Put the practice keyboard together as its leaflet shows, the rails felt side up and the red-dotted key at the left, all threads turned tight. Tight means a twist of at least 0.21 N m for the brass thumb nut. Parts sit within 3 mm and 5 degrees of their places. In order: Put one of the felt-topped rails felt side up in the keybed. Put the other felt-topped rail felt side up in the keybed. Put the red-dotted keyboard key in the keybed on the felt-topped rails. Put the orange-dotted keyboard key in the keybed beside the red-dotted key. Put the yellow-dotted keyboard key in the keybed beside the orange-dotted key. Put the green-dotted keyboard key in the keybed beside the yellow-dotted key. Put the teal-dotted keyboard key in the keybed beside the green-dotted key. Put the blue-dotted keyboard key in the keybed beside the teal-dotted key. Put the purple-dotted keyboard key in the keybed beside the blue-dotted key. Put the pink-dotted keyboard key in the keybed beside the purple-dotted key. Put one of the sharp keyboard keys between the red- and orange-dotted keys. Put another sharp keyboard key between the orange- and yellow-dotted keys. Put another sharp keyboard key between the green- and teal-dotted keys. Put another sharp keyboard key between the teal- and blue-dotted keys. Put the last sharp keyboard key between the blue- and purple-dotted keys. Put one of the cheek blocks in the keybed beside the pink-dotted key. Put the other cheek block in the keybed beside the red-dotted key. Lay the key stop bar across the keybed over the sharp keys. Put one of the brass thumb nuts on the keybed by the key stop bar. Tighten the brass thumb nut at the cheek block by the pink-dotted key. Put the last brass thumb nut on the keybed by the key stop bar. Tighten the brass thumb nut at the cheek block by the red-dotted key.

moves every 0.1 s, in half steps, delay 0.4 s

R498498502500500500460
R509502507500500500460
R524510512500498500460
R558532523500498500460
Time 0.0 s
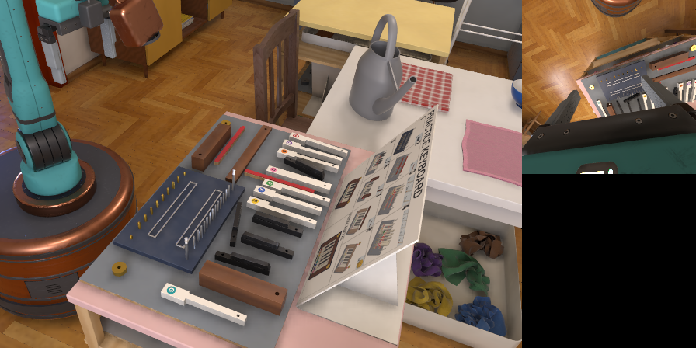C540 R429598436500600500548500588110

R597558535500496500460
R633590548500494500500
R655620556500492500500
R665638559500492498500
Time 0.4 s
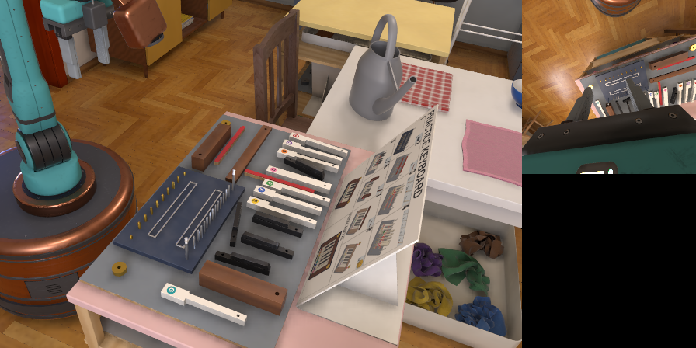C540 R433600437500600500547500588039

R668648562500492498500
R670648562500494498500
R670650562500494498500
R670648562500492498500
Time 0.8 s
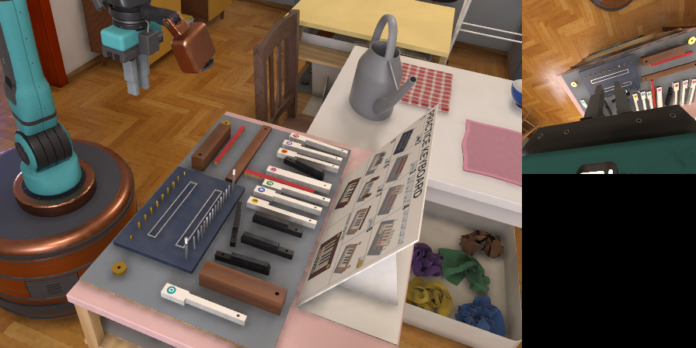C540 R460621446499600500543500590020

R670646560502492498500
R655634556502492498500
R633620548
R595592535500496498500
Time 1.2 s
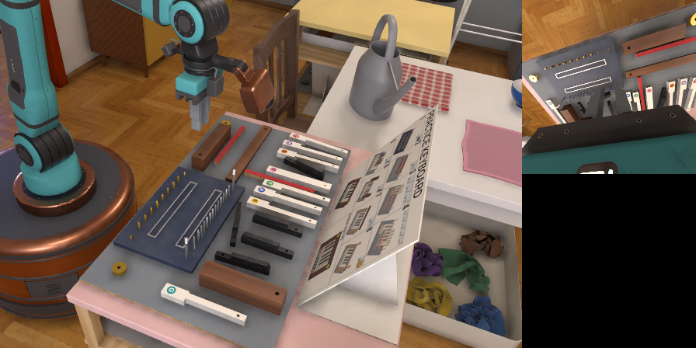C540 R488646456499600499540501592020

R556564521
R526540510
R509524503
R502512500
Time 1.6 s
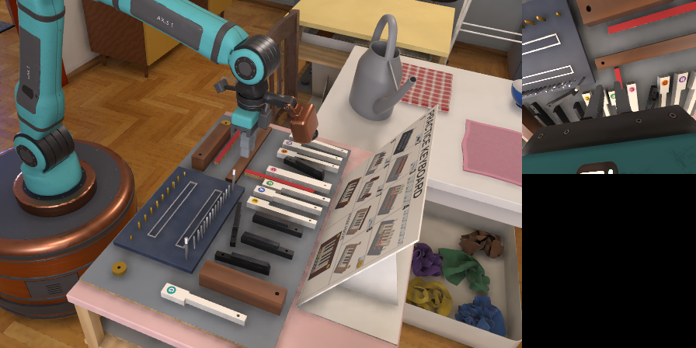C540 R508664463499600500537500593020

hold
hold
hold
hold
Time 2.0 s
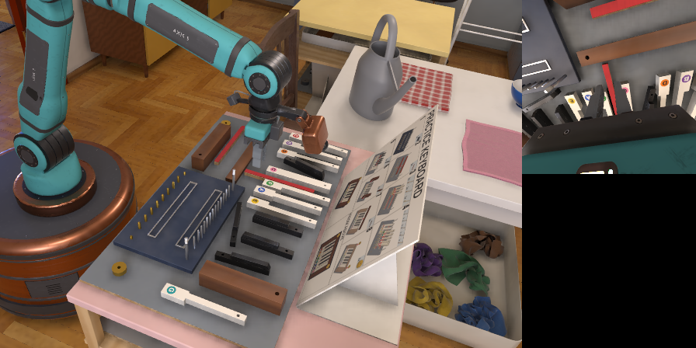C540 R512670464500600500536500593020

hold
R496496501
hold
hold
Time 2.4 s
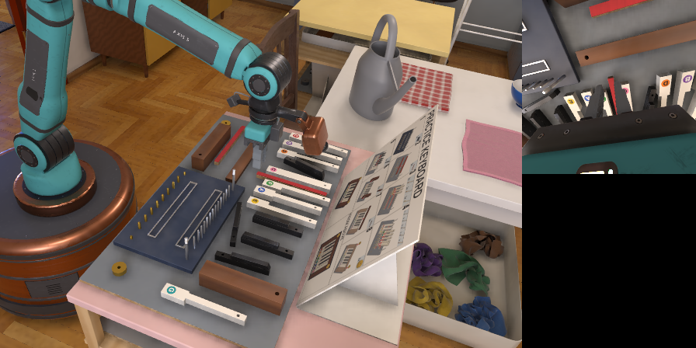C540 R512670464500600500536500593020

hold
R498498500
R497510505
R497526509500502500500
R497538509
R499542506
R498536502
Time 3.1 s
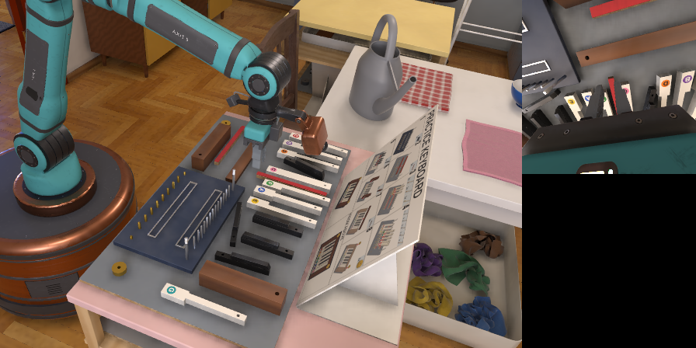C540 R512670464500600500536500593020

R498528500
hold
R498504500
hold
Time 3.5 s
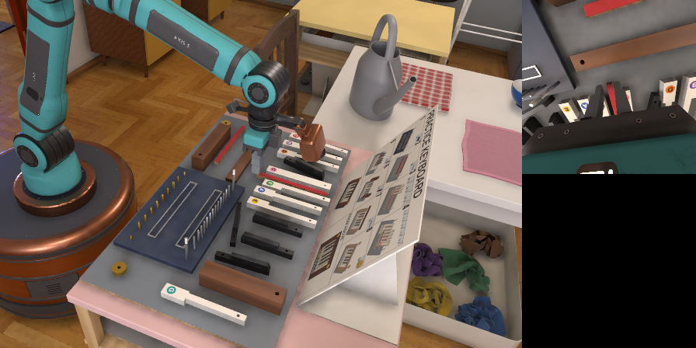C540 R512677465500600500537500593020

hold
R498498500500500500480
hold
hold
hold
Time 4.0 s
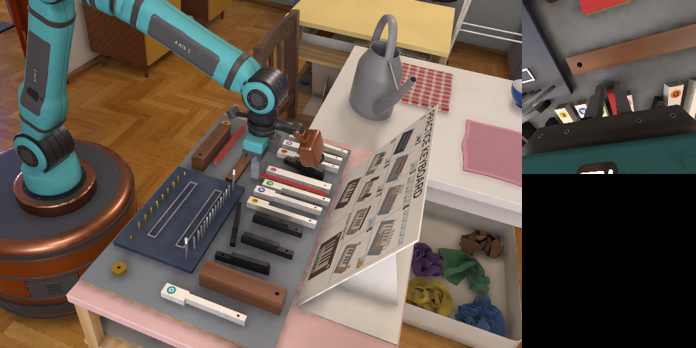C540 R511679465500600500537500593020

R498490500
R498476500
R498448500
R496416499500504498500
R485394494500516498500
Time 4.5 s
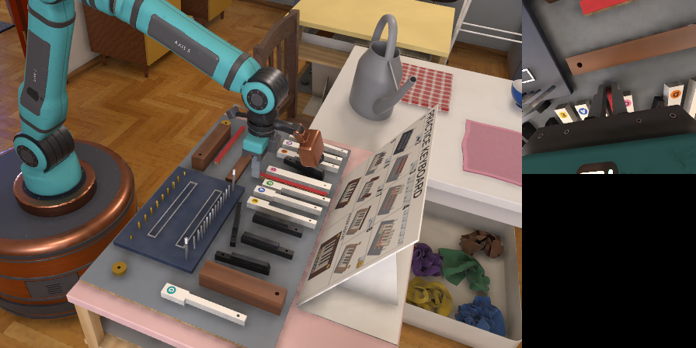C540 R511679465500600500537500593011

R468386489500536498500
R442402479500564500500
R418434471500592500500
R399464462500614502500
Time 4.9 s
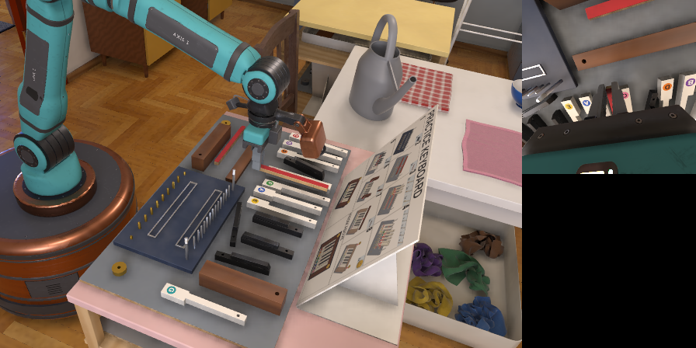C540 R511668465500600500540500592011

R388486457500626502500
R386506455500630502500
R386536455498630500500
R397564462498618500500
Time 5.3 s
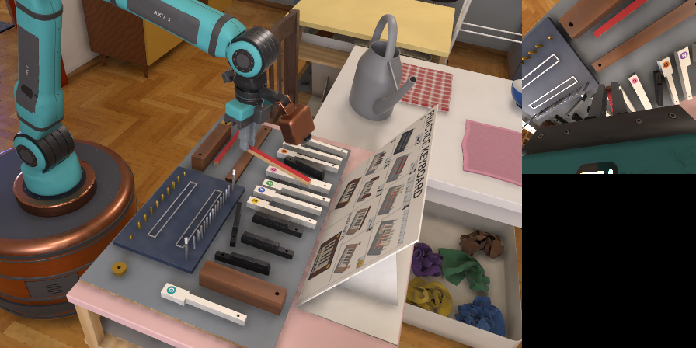C540 R500655460501600500576500565011

R414584467498598502500
R440580477500570502500
R463564486500542502500
R481540495
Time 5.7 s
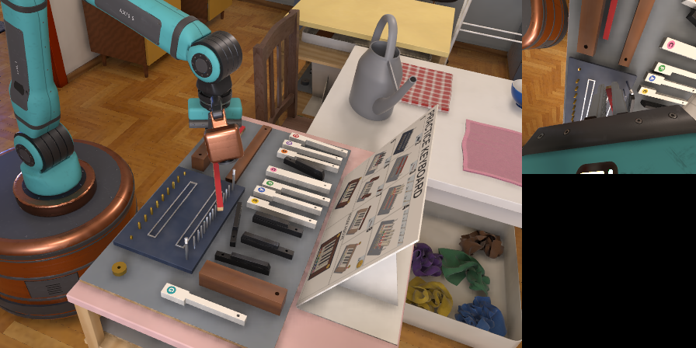C540 R481659453501600500600499496011

R492520499498506500500
R496510501
hold
hold
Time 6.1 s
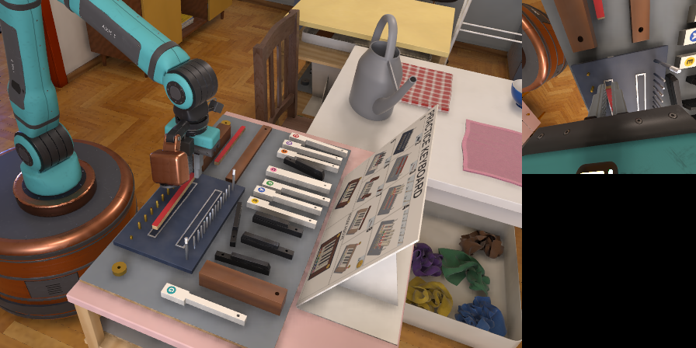C540 R473672450500600501593500464011

hold
hold
hold
hold
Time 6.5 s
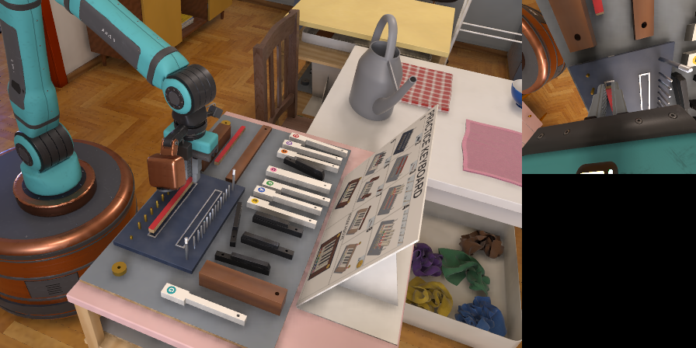C540 R473673450500600500593500464011

R500498502
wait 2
R498498502498500500500
R500500500494500501500
R500504500492500503500
R500508500
R500510502
R499508504500500500500
R499504504502500498500
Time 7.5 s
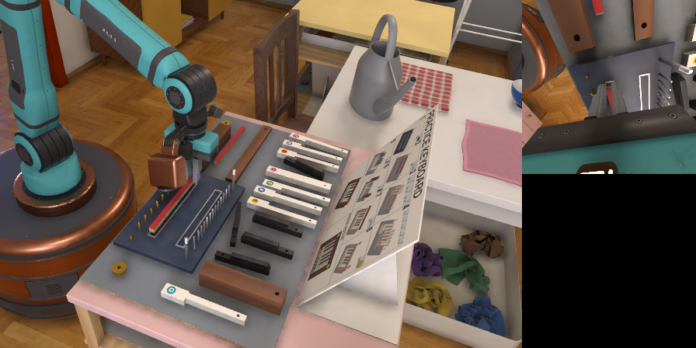C540 R473673450499600498593500464011

R499502504504500497500
hold
R498500500506500499500
hold
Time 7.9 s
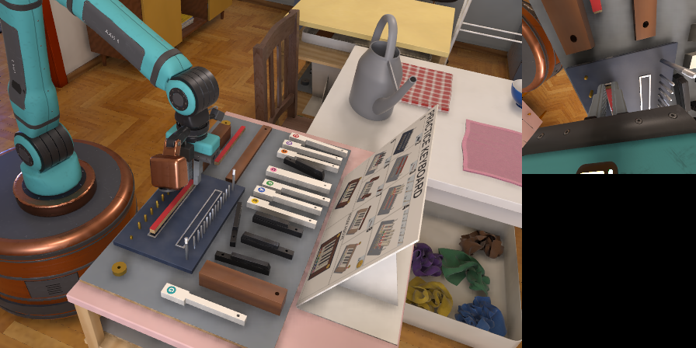C540 R473675450499600497593500464011

hold
hold
hold
R500498502500500498510
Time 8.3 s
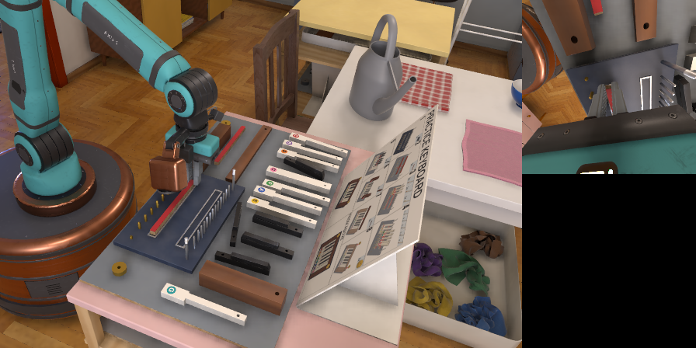C540 R473675450500600500593500464011

R500498502500500498509
hold
R498496500
hold
hold
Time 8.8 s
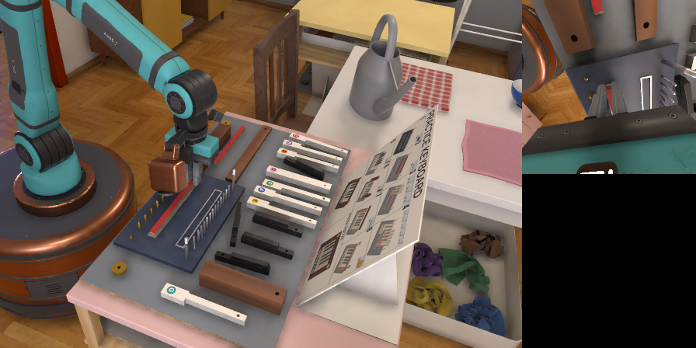C540 R474675450500600500593500464020

hold
R498496502
R498490502
R498482502
R504462510
R510436525
R520426549
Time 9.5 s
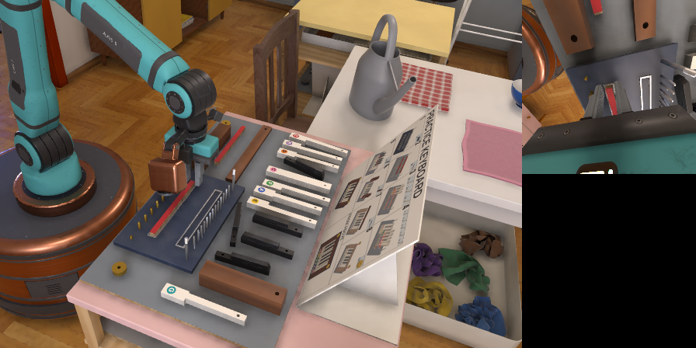C540 R473675450500600500593500464020

R531438578
R546460608
R558474633
R565484652
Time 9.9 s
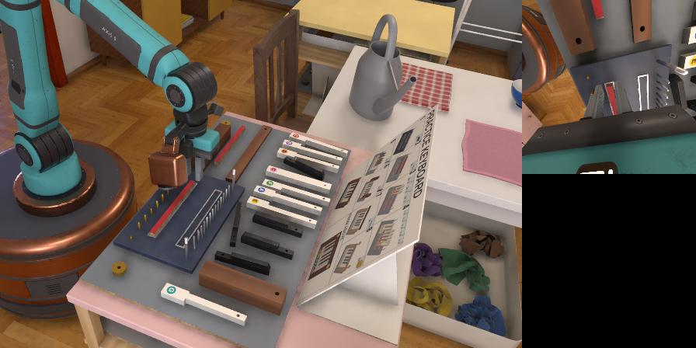C540 R474668452500600500593500464020

R569496663
R566506660
R562516650
R552520625502502500500
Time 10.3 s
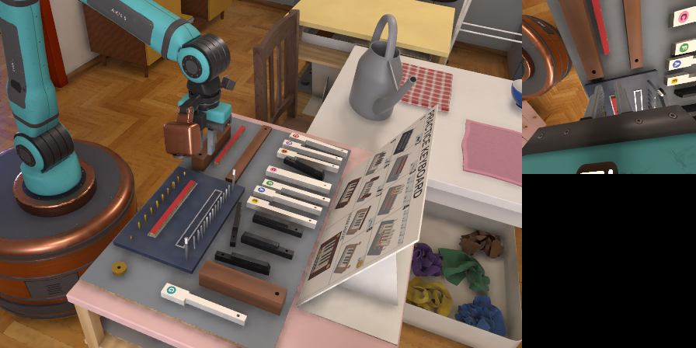C540 R484661473500600499593500464020

R542520601
R527522569
R515524540
R505526519
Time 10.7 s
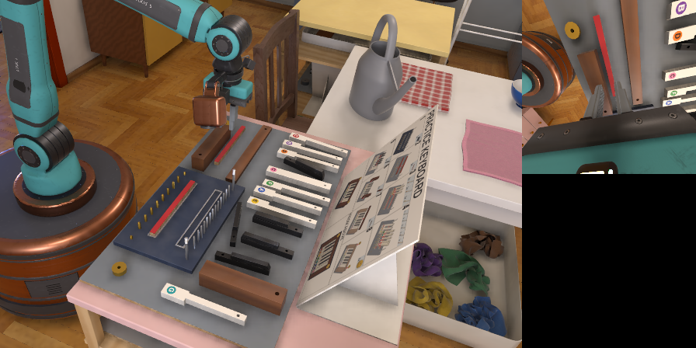C540 R493662495500600499593500464020

R501522508
R500514502
hold
hold
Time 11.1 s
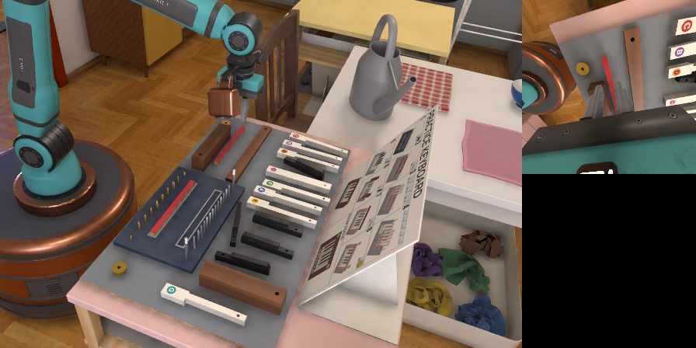C540 R498667507500600500593500463020

hold
hold
hold
hold
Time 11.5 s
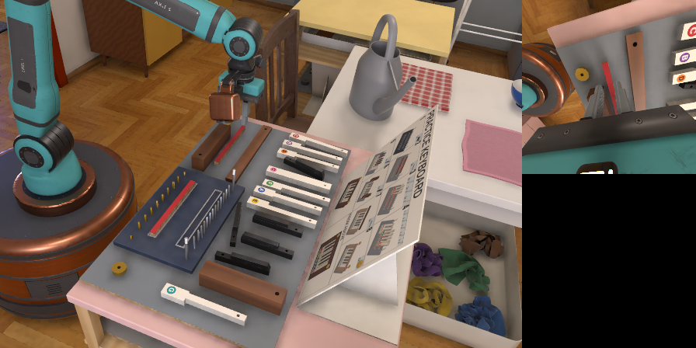C540 R498669507500600500593500463020

R496498499
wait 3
R498510500
R498524500
R498538500
R498544500
R498540500
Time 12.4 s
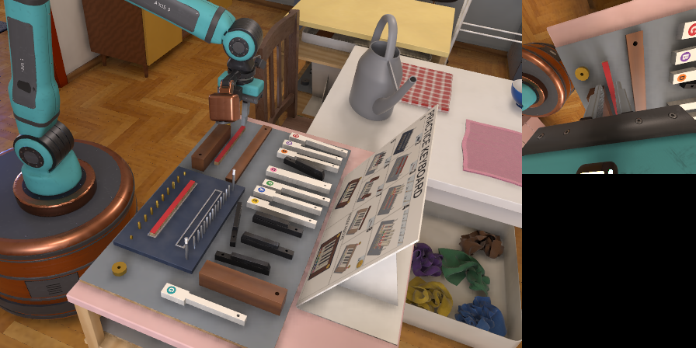C540 R498669507500600500593500463020

R498530498
R498516498
hold
hold
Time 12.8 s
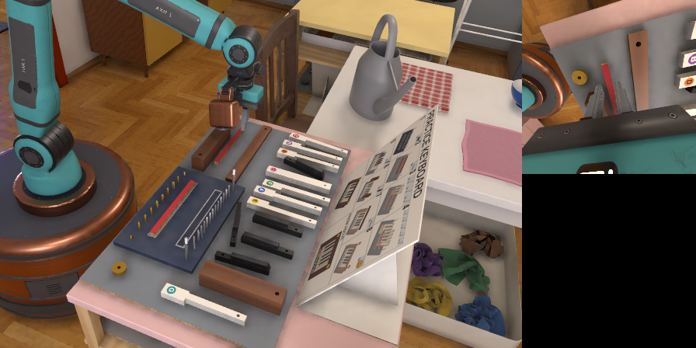C540 R498676507500600500593500463020

R498498500
hold
hold
R498498500500500500480
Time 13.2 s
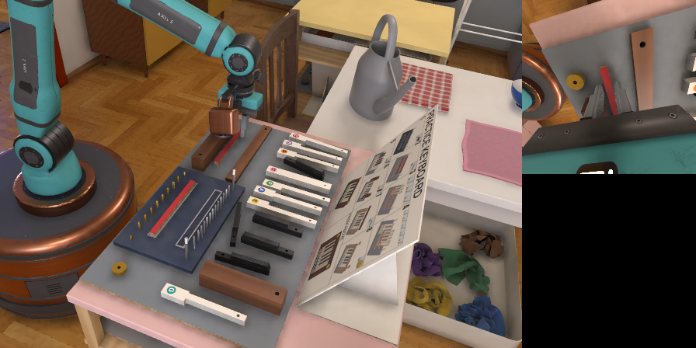C540 R498679507500600500593500463020

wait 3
R498488500
R498474500
R498452500
R498430500
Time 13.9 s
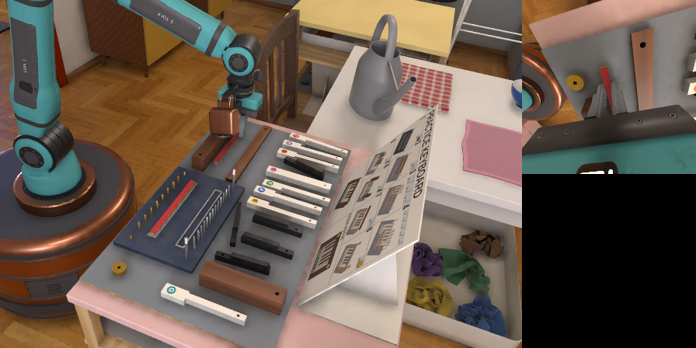C540 R498679507500600500593500463011

R497428494
R495446483
R492468461
R488480435
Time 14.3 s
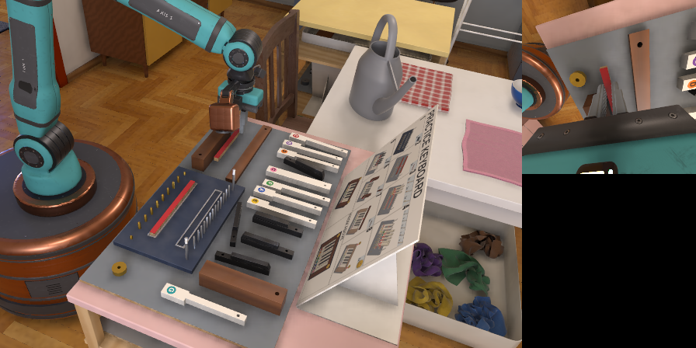C540 R498673507500600500593500463011

R481478404
R474476373
R469476347
R467482331
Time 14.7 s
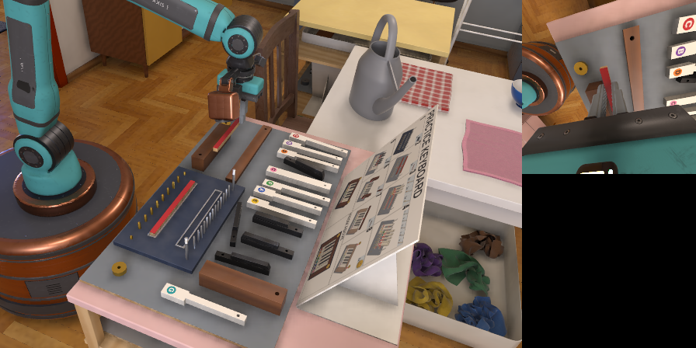C540 R498666502500600500593500463011

R466492325
R464502324
R467510329
R469518343
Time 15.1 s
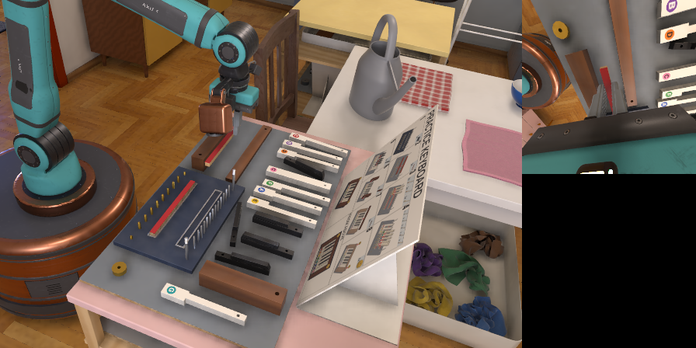C540 R493663479500600501593500463011

R475526366
R477534396
R484536428
R489534459498498500500
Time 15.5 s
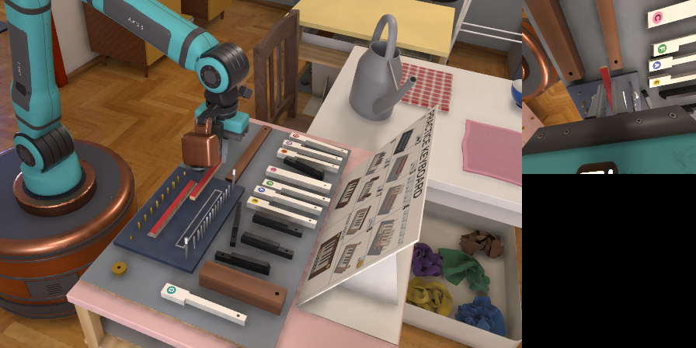C540 R488664451500600501593500463011

R495528481
R499518494
R500510500
hold
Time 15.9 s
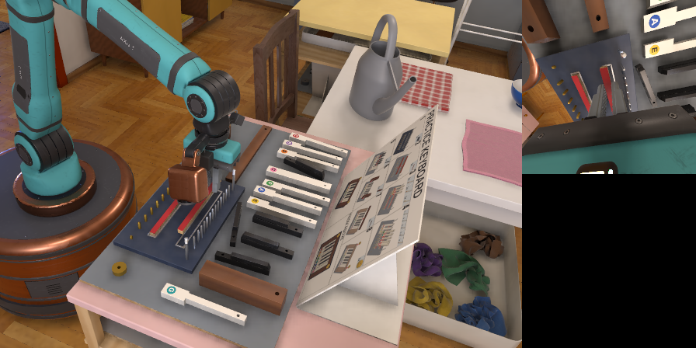C540 R485671436500600501593500464011

R498500502
hold
hold
hold
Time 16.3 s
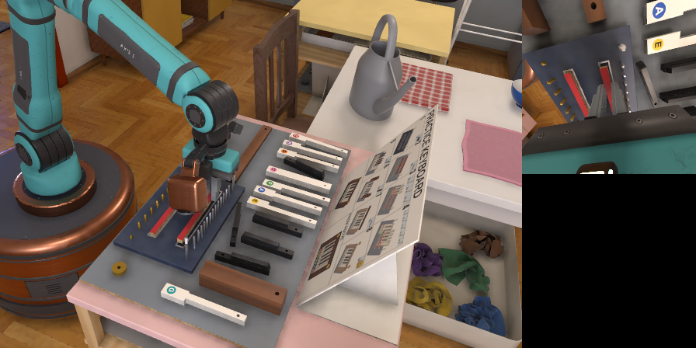C540 R485673435500600500593500464011

hold
R500498502
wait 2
R498498502498500500500
R498500502494500501500
R498502502492500503500
R500506502
R500506502
R500508502500500500500
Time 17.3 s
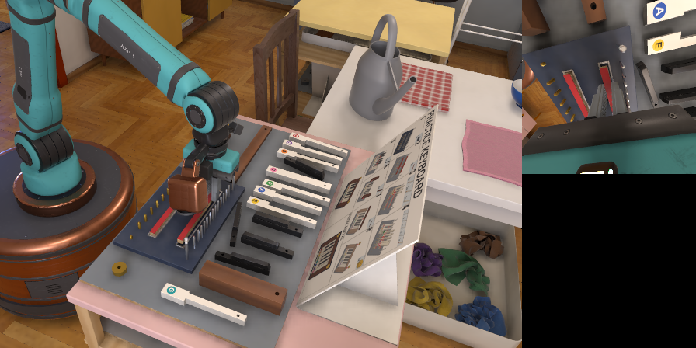C540 R485673435500600499593500464011

hold
R498504502504500497500
hold
R498502502506500497500
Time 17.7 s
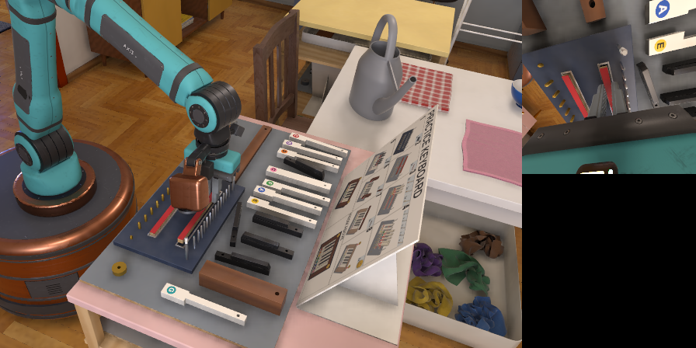C540 R485674435499600497593500464011

hold
hold
hold
hold
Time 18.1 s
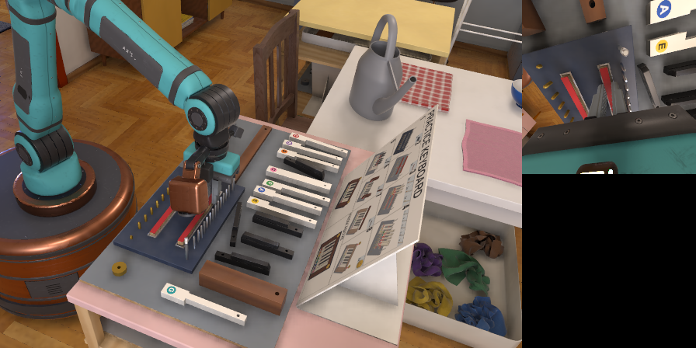C540 R485675436500600499593500464011

R498498502500500500510
R498496502500500500509
hold
R500496500
hold
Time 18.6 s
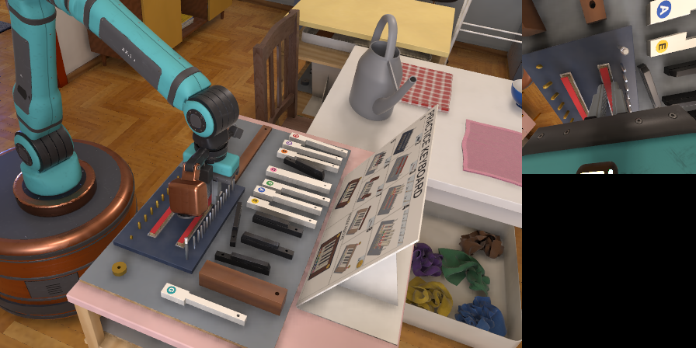C540 R485676436500600500593500464012

hold
hold
R498496502
R498490502
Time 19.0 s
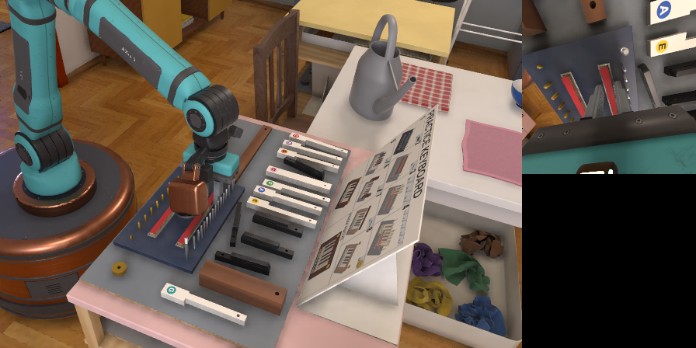C540 R485675436500600500593500464020

R498480502
R498458502
R500426502
R508410509500496500500
R517412520500488500500
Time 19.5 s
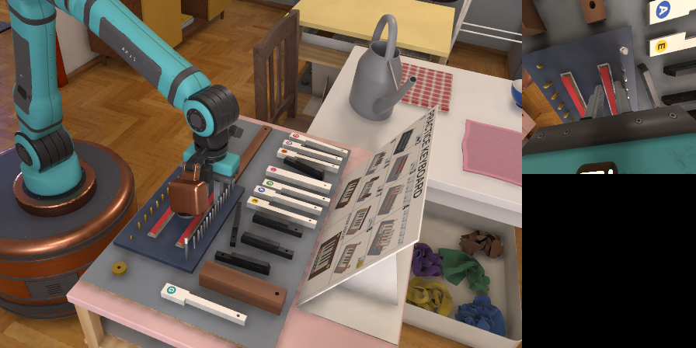C540 R485674436500600500593500464020

R537434541500474500500
R560454561500460500500
R586466583500446500500
R606472605500434500500
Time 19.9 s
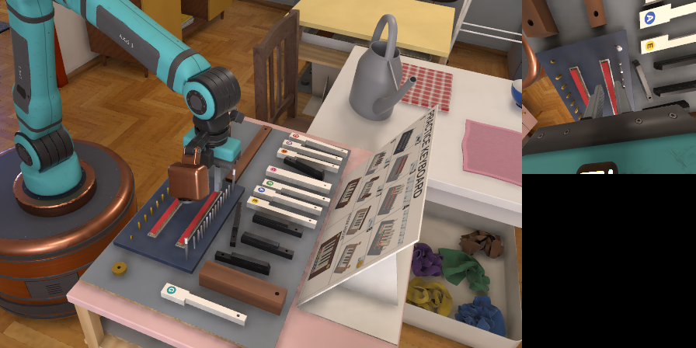C540 R486662437500600500594500466020

R620476617500426500500
R625480624500420500500
R628486627502418500500
R630494627502418500500
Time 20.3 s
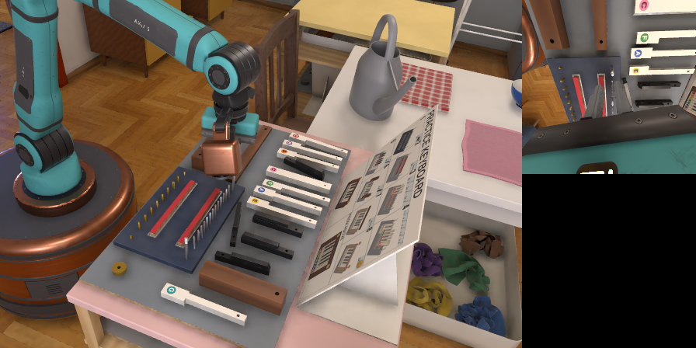C540 R501655451500600499600500498020

R630504627502418498500
R629514625502418498500
R625520622502422498500
R615524613502428500500
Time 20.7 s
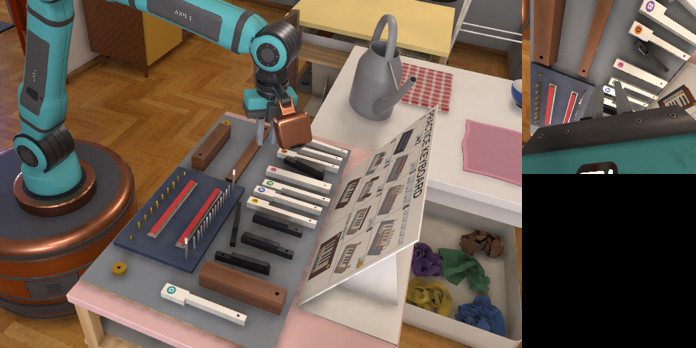C540 R523653471499600499590501544020

R599538598502438500500
R579558576502450500500
R553566552502464498500
R531560529502480498500
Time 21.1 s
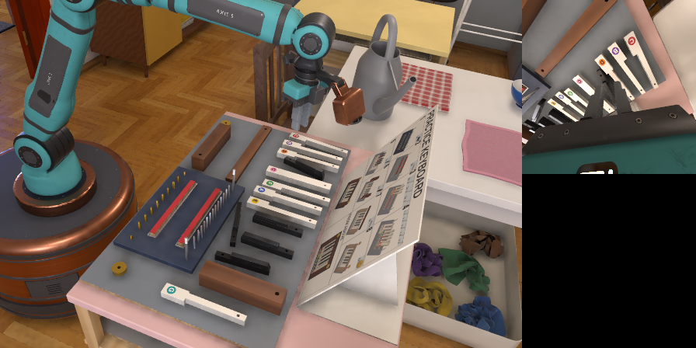C540 R543657491499600499562501578020

R512542512502490498500
R503524506
R500512502
R498504500
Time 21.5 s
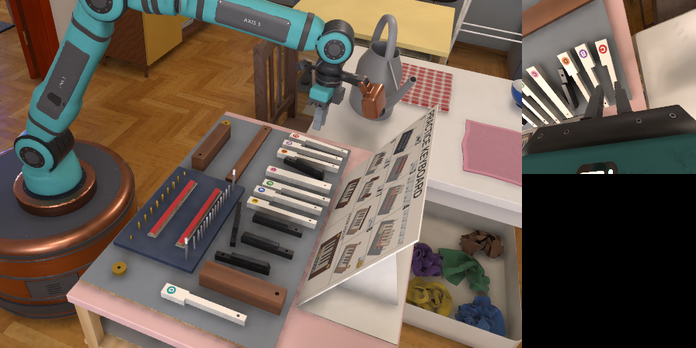C540 R552666500499600499546501589020

hold
hold
hold
hold
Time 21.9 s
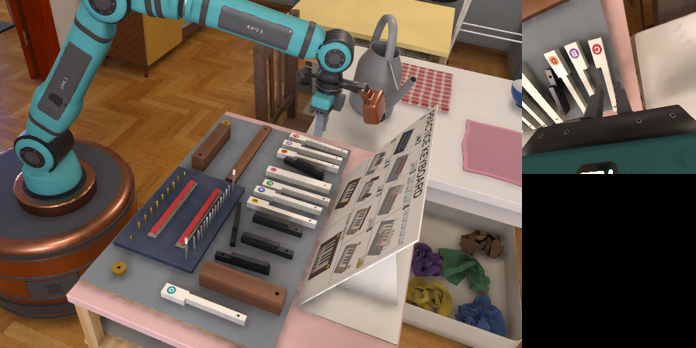C540 R553670501500600500544500590020

hold
R498496498
R497496496
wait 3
R496510501
R496524501
